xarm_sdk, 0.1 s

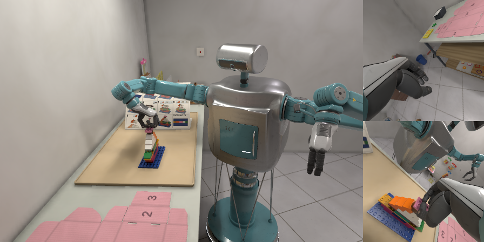R 423 -325 164, 1 0 -100, -49 87 0, 0, tips 18 38 103, 19 54 104, 6 43 74. L 427 351 200, 0 0 -100, -99 -13 0, 16, tips 15 -31 124, 21 -62 125, 4 -63 126. Base. Camera 1105 380 617, -73 -55 -40, -59 81 -5
right.set_servo_cartesian([423.3, -325.3, 164.0, -179.9, 0.5, -150.5])
right.set_gripper_position(0)
right.move_thumb(17.5, 38.2, 103.2)
right.move_index(19.4, 54.0, 103.7)
right.move_middle(6.3, 43.4, 74.0)
left.set_servo_cartesian([427.0, 351.0, 200.3, -179.9, -0.2, -82.3])
left.set_gripper_position(145)
left.move_thumb(15.0, -31.2, 124.5)
left.move_index(21.0, -62.4, 125.3)
left.move_middle(3.7, -62.8, 125.5)
base.move(0.0, 0.0, 0.0)

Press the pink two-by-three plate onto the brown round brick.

right.set_servo_cartesian([423.1, -327.4, 150.0, -180.1, 0.0, -150.4])
right.move_thumb(18.5, 40.9, 103.8)
right.move_index(19.4, 52.6, 105.2)
right.move_middle(6.3, 43.4, 72.0)
left.set_servo_cartesian([427.9, 349.9, 200.5, -180.0, -0.1, -82.3])
left.set_gripper_position(142)
left.move_thumb(15.6, -31.3, 124.6)
left.move_index(21.0, -61.8, 125.4)
left.move_middle(3.7, -62.6, 125.7)
base.move(0.0, 0.1, 0.0)
